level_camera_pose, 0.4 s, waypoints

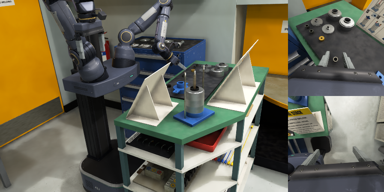R -228 236 984, 0 100 0, -54 0 -84, 110. L 224 524 1568, 71 69 16, 23 0 -97, 42. Base. Camera 1453, -3 42 91, 100 7 0
R443559496500600500446500416110 L556631642571569516523500403042 B500500500

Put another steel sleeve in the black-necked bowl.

L556642642572568517523500403042
